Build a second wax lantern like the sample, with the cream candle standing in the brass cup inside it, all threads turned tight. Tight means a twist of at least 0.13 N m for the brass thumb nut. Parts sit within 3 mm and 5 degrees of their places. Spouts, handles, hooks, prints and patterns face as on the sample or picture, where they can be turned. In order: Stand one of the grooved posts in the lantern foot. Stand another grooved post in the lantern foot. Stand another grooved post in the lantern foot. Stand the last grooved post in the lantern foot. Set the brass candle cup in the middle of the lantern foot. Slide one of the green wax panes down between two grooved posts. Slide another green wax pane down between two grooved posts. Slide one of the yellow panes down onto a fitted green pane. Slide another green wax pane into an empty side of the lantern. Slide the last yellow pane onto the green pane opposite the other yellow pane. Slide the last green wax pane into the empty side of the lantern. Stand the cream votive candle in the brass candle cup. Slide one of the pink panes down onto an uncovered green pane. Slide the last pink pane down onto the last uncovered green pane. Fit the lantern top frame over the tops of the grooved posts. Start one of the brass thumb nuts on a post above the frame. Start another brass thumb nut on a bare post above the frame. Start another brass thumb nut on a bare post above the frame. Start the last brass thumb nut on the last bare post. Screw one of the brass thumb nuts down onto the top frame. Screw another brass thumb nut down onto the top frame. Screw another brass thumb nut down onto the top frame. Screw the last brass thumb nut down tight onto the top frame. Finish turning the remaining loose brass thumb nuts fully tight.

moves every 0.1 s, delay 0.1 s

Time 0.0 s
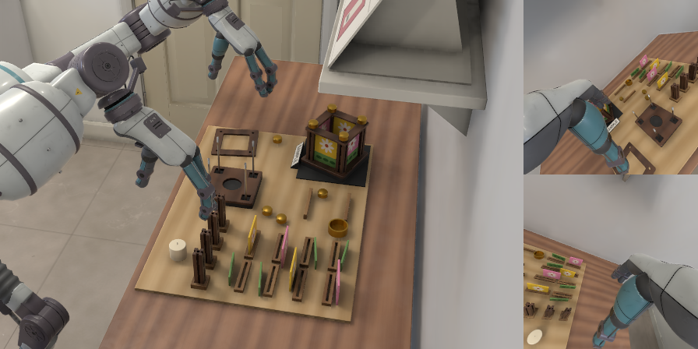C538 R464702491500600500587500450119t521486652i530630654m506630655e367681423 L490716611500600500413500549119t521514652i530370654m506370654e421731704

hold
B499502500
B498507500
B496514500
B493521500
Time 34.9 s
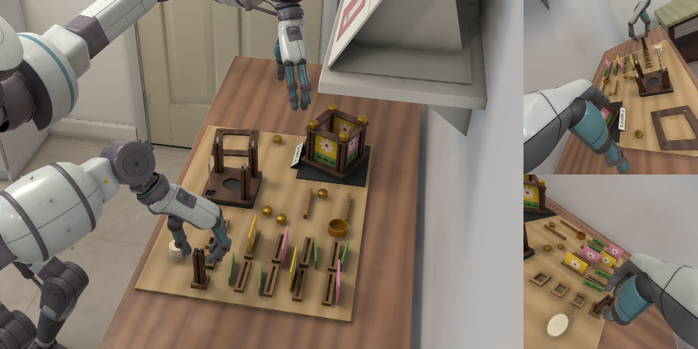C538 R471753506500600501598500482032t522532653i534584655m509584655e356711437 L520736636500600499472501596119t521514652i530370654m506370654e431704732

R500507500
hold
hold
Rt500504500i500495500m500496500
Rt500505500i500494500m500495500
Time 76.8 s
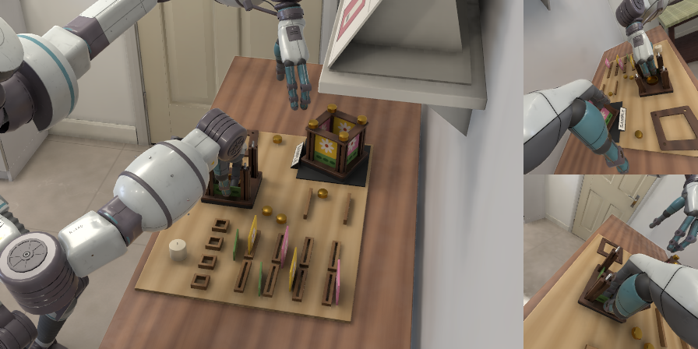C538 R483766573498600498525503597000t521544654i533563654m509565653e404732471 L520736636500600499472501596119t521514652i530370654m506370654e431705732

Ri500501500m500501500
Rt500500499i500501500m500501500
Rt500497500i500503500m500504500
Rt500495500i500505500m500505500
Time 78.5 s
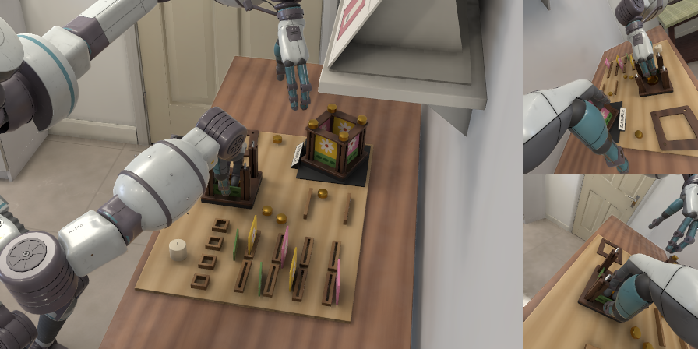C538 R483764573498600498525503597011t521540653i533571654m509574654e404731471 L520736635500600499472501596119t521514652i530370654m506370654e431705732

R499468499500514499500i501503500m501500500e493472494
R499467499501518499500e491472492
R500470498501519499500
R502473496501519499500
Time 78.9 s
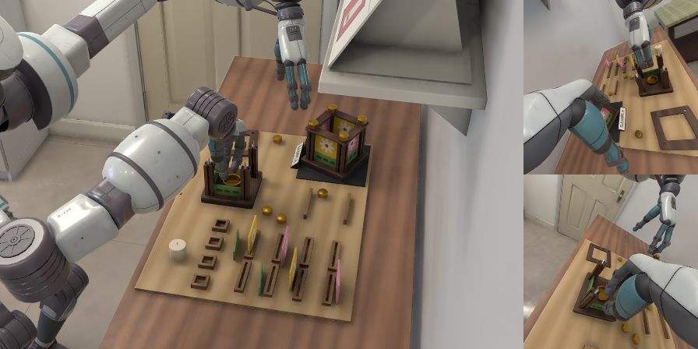C538 R483751573498600498543503590012t521541653i534573654m509573654e401721469 L520736636500600499472501596119t521514652i530370654m506370654e431704732

R502476494501519499500
R502482491500518499500
R503486490500518499500t500498500i500502500m500503500e489478493
R505491487501519498500
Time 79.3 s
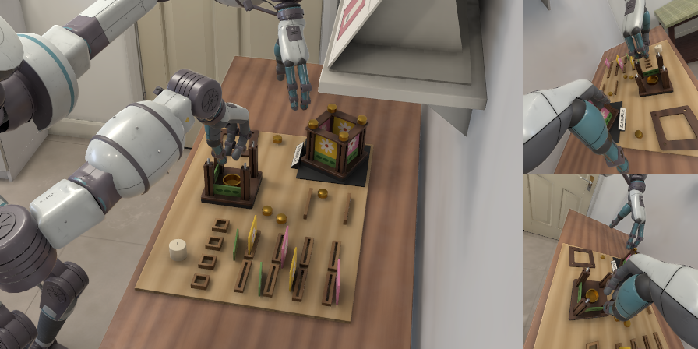C538 R484740570499600500566501575012t521541653i534574654m509574654e397712466 L520736636500600499472501596119t521514652i530370654m506370654e431704732

R506495484501519498500
R507501481500519499500
R508504480500519499500
R509509478500519499500t501500500e490492493
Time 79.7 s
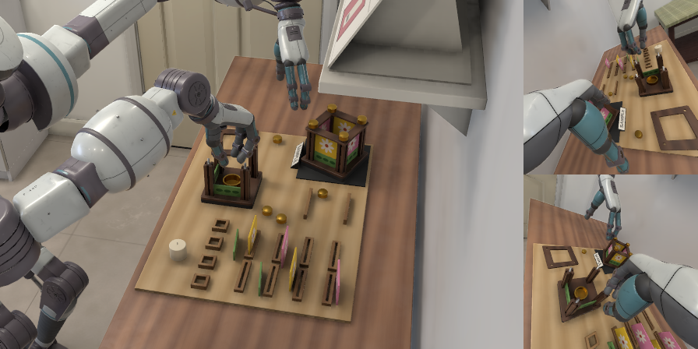C538 R486738564500600501585499553016t521540653i534576654m509576654e392705463 L520736636500600499472501596119t521514652i530370654m506370654e431704732

R509513475500518499500e490496492
R510515473500518499500e491499492
R510516473500519499500e493499494
R510516474500519499500e494499495
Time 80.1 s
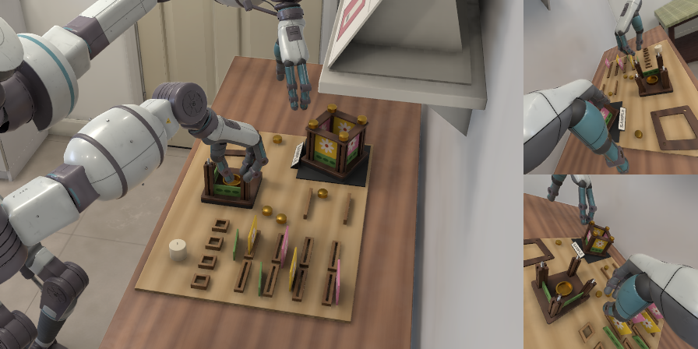C538 R490743553502600501596498528016t521540653i534576654m509577654e389704460 L520736636500600499472501596119t521514652i530370654m506370654e431705732

R510517474500519498500e495502495
R511517473500519498500e497504496
R510517474500518499500e499503498
R509515477500516499500e500503499
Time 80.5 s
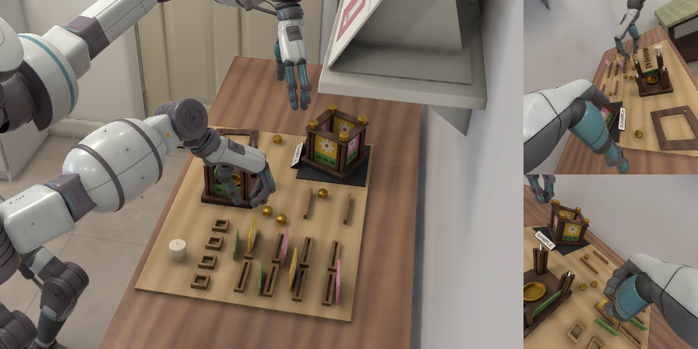C538 R495750542504600501600496499016t522540653i534576654m509577654e387704458 L520736636500600499472501596119t521514652i530370654m506370654e431704732

R507512481500514499500e501503500
R504507489e500500500
R501501497499502500500e501499501
R500500500e502499502
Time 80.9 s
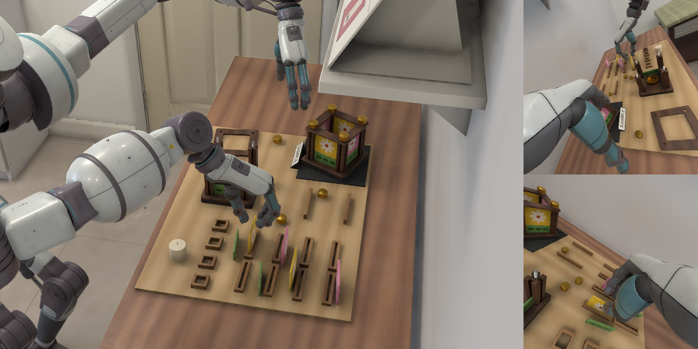C538 R498755534505600501598495480016t522540653i534576654m509577654e386705457 L520736635500600499472501596119t521514652i530370654m506370654e431704732

hold
R500501500500500500500
R500506501500501500500
R500511501
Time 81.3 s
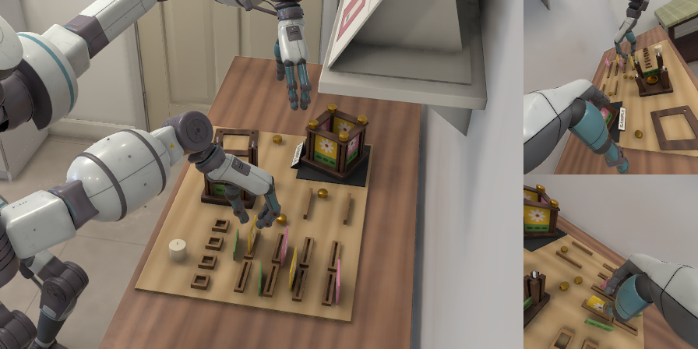C538 R498755534505600500598495480016t522540653i534576654m509577654e387705457 L520736636500600499472501596119t521514652i530370654m506370654e431704732

R500513501
R500512500
R500511500
R500510500
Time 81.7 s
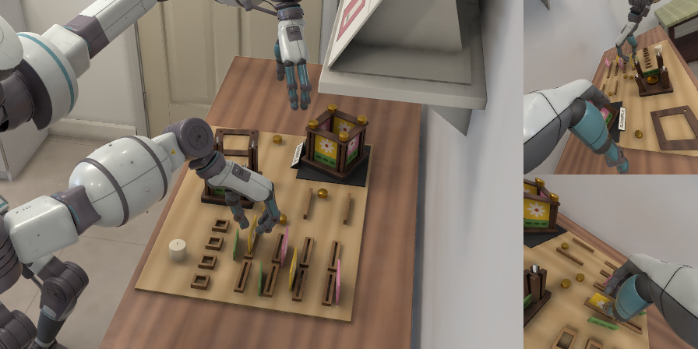C538 R498760534505600500598496479016t522540653i534576654m509577654e387708457 L520736636500600499472501596119t521514652i530370654m506370654e431704732

hold
R500502500
hold
Rt500503500i500498500m500497500
Rt500505500i500496500m500496500
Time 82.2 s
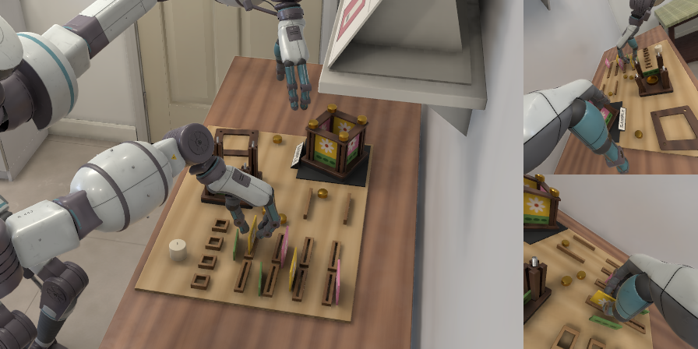C538 R498763534505600500598495479016t522540653i534576654m509577654e388710457 L520736636500600499472501596119t521514652i530370654m506370654e431704732

Rt500505500i500496500m500496500
Rt500505500i500496500m500496500
Rt500504500i500496500m500496500
Rt500504500i500496500m500496500
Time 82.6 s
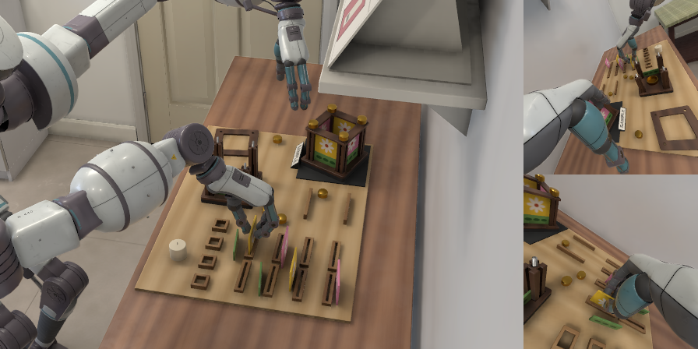C538 R498763534505600500598495479006t522545653i534571654m509572654e388710457 L520736636500600499472501596119t521514652i530370654m506370654e431704732

Rt500504500i500495500m500496500
Rt500501499i499500500m499500500
Rt500508497i499498498m499498498
Rt501514495i498495497m499495497
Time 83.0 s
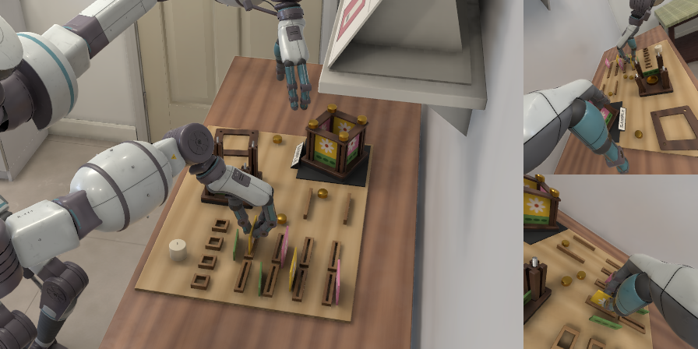C538 R498763534505600500598495479001t522547654i534568655m509569655e388710457 L520736636500600499472501596119t521514652i530370654m506370654e431704732

Rt502517494i498492497m500493497
hold
Rm499493497
hold
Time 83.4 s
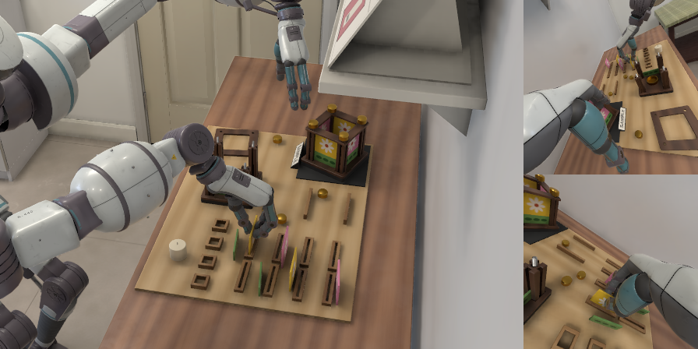C538 R498763534505600500598495479000t521549653i533568654m509569654e388710457 L520736636500600499472501596119t521514652i530370654m506370654e431704732

hold
R500492500500499500500e498493500 Le500501500
R500484500500496500500
R499480503500490500500
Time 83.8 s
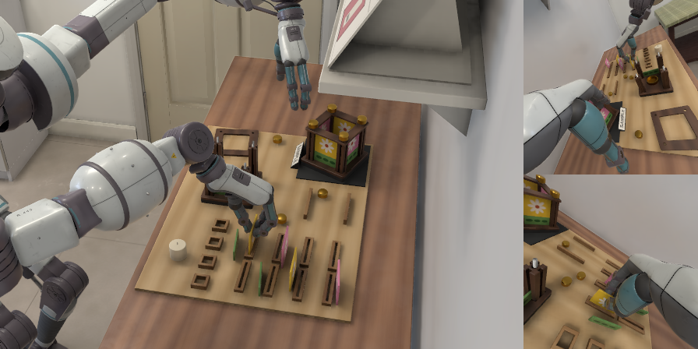C538 R498761534505600500598495480000t521549653i533568654m508568654e387709457 L520736635500600499472501596119t521514652i530370654m506370654e431704732

R498481505500484500500
R496485508500481500500
R495487512500481500500e495500496
R495488516501481500500e497499498
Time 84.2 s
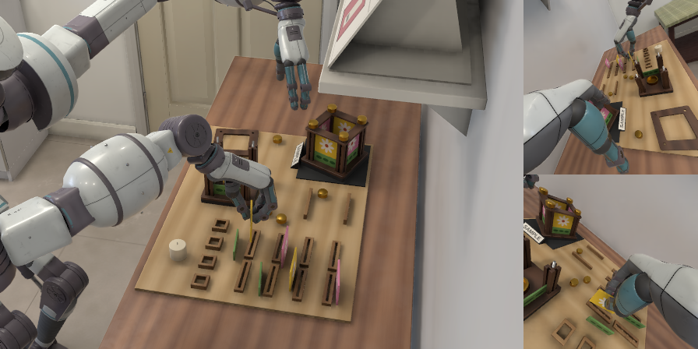C538 R497754537505600501600495504000t521549653i533568654m508568654e385707455 L520736635500600499472501596119t521514652i530370654m506370654e431704732

R494488518501481500500
R493489518500481500500
R493490517500481500500
R494490517501481501500
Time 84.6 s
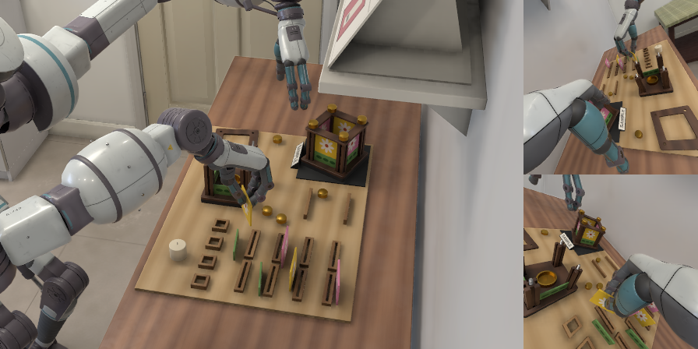C538 R494748545504600502595495532000t521549653i533568654m508568654e385708455 L520736636500600499472501596119t521514652i530370654m506370654e432705732

R494490517501481501500
R494489518501481500500
R493490518500481500500e507505505
R493490518500481501500e510504508
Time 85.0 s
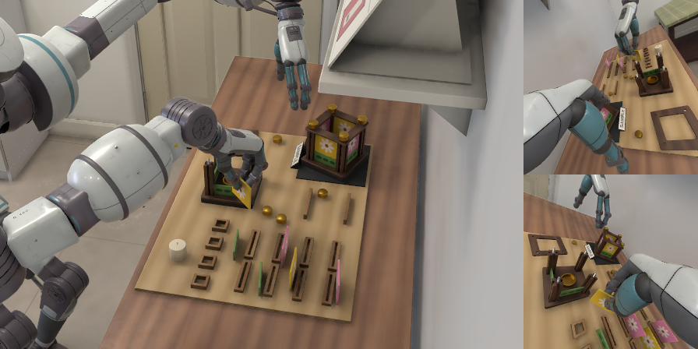C538 R491744552503600504582495557000t521549653i533568654m508568654e388711457 L520736636500600499472501596119t521514652i530370654m506370654e432705732

R493489518500481501500e511505509
R494491518500481501500e512507510
R494489518501481500500t501515495
R494490518501481501500
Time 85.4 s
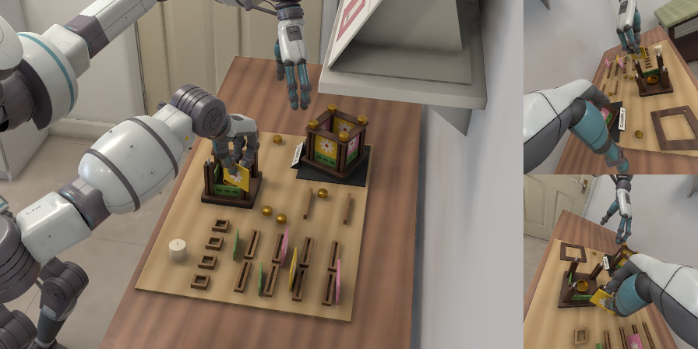C538 R488739560502600504562496578000t521549653i533568654m508568654e392713461 L520736635500600499472501596119t521514652i530370654m506370654e431704732

R493490518500481501500
R493489518500482500500
R493490518500482500500
R494490517500482501500e516501518
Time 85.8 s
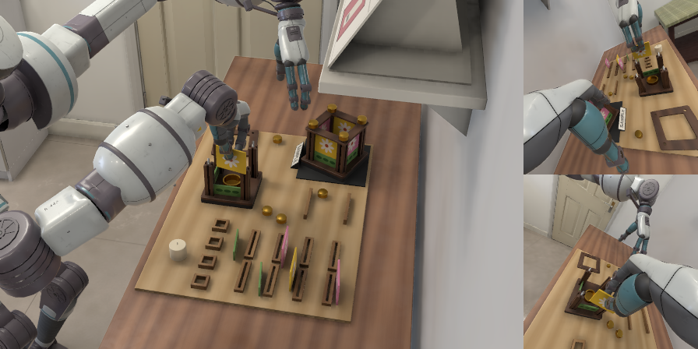C538 R485735568501600505538495592000t521549653i533568654m508568654e399716467 L520736636500600499472501596119t521514652i530370654m506370654e431704732

R495491515500484501500e514499517
R497495509500491501500
R499497503500497500500
hold
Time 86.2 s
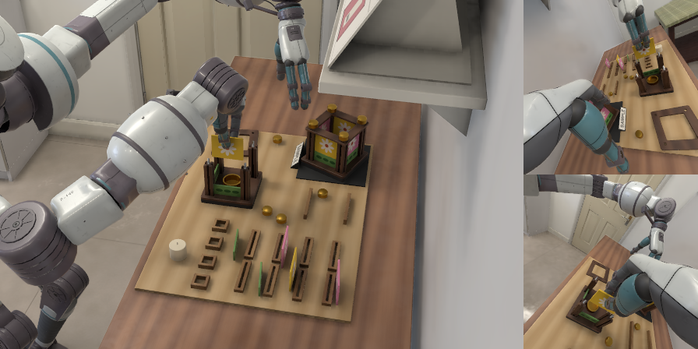C538 R483732573499600505520495598000t521549653i533568654m508568654e404716473 L521736636500600499472501596119t521514652i530370654m506370654e431704732

hold
R501504498502501504500
R502509497503500506500
R502510497503500506500
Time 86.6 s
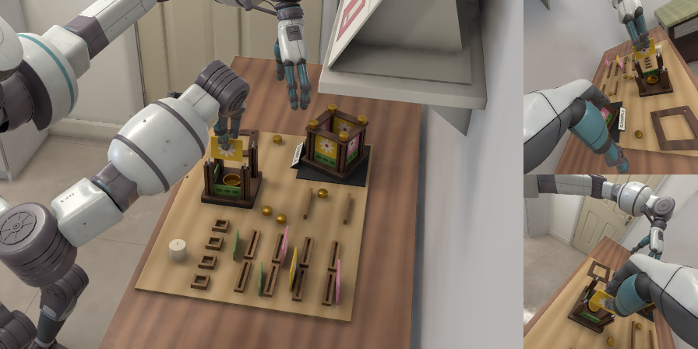C538 R483733572496600507521494598000t521549653i533568654m508568654e404717473 L520736636500600499472501596119t521514652i530370654m506370654e431704732

R502507498
R501505499
R500505500
R500504500
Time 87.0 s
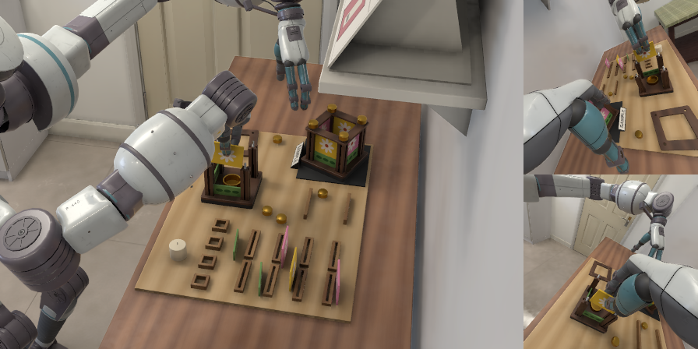C538 R484736572492599509521493598000t521549653i533568654m508568654e405721474 L520736635500600499472501596119t521514652i530370654m506370654e431704732

R502503500500500501500
R502502499
R501503500500500500500
R499504500500500498500
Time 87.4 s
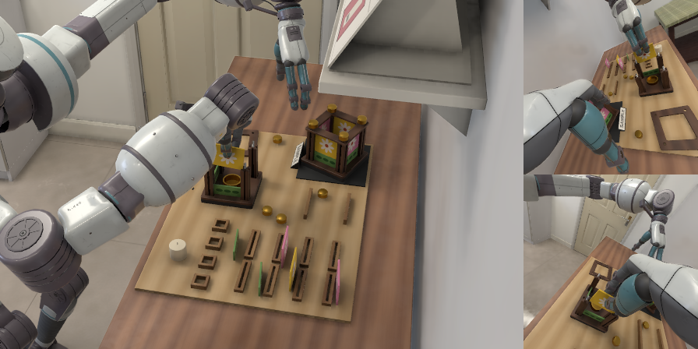C538 R484737572491599509521493598000t521549653i533568654m508568654e406722474 L520736636500600499472501596119t521514652i530370654m506370654e431704732

R498505500499500497500
R496505500499500495500e492498491
R494505501499500493500e492498490
R495502501499500495500
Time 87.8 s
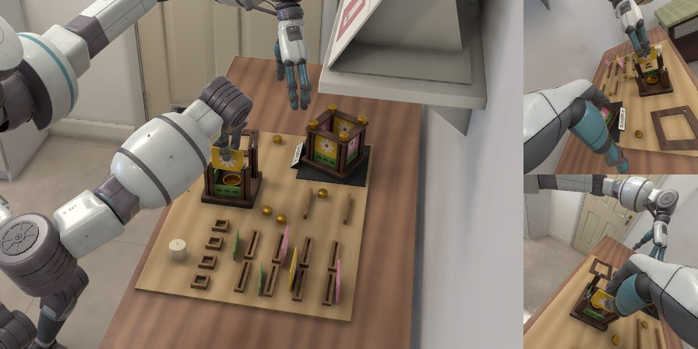C538 R483739572497600508521493598000t521549653i533568654m508568654e404722472 L520736636500600499472501596119t521514652i530370654m506370654e431704732

hold
hold
hold
hold
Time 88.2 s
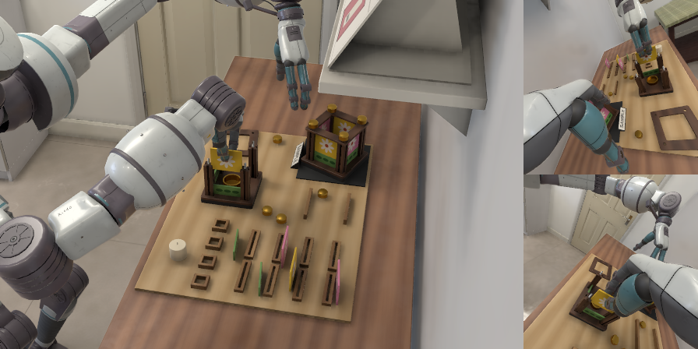C538 R483740572500600507520493598000t521549653i533568654m508568654e403722470 L520736636500600499472501596119t521514652i530370654m506370654e431704732

hold
R500510500
R500519500
R501524500
R501523500t500514494i499492497m500493496
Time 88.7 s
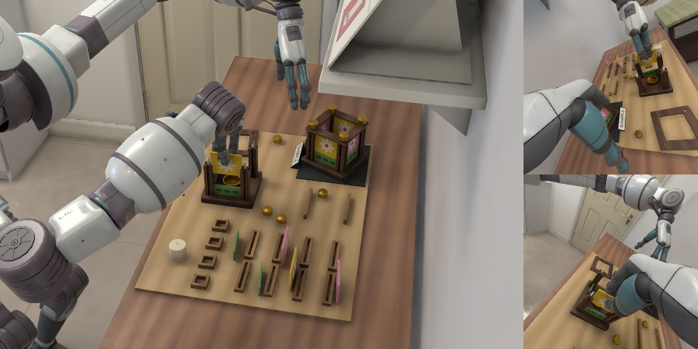C538 R482744572500600507520493598000t521549653i533568654m508568654e402724470 L520736636500600499472501596119t521514652i530370654m506370654e431704732

R500518500e498508497
R500511500t500511496i499494498m500494497
R499505500t500504499i500499499m499498499
Rt500500501i500501500m499501500
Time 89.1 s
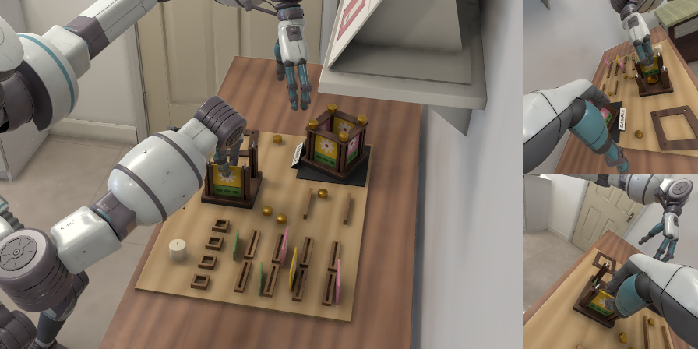C538 R483751572500600507520493598000t521549652i533568654m509568653e402728469 L520736635500600499472501596119t521514652i530370654m506370654e431705732

R500501500i500501500
Rt500500499i499501500m500501500
Rt500499499i500501500m500501500
Rt500497499i500503500m500503500
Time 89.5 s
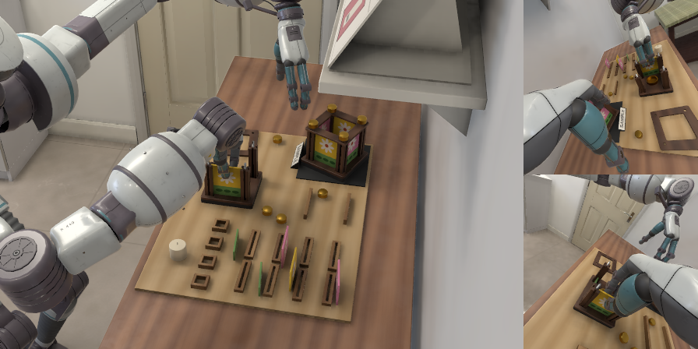C538 R482752572500600507520493598002t521547653i533570654m508570654e402729469 L520736636500600499472501596119t521514652i530370654m506370654e431704732

Rt500496500i500504500m500504500
Rt500496500i500503500
hold
Rt501499501m501500501
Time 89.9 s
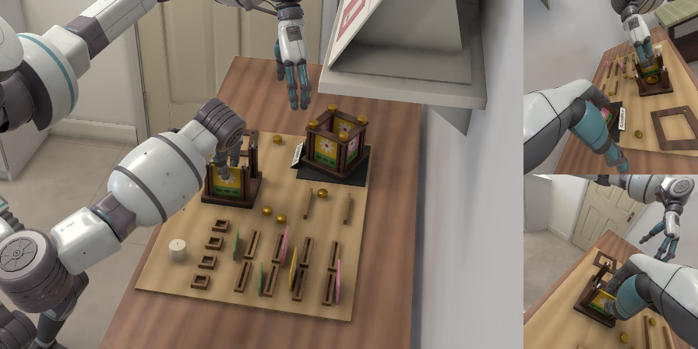C538 R483752572500600507520493598010t521543652i533573654m508574654e402729469 L520736636500600499472501596119t521514652i530370654m506370654e431704732

Rt501499501m501500501
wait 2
R500490500
R500481500500501500500t500498500i501502501m500502500
R500478498500507500500
